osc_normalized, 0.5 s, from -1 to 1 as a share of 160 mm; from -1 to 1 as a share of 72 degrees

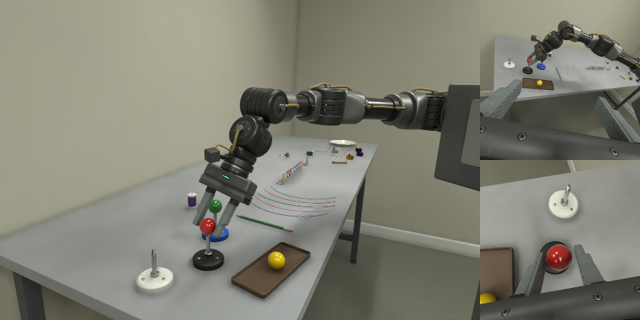R 813 -173 935, 51 12 -85, 57 -79 22, 43. L 571 274 1206, 16 -94 -30, -97 -21 12, 110. Camera 991 413 1225, -38 -89 -24, -92 39 1

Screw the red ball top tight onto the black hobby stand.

[-0.001, 0.003, -0.001, 0.138, 0.029, -0.226, 0.41, 0.000, 0.000, 0.000, 0.000, 0.000, 0.000, -1.00]
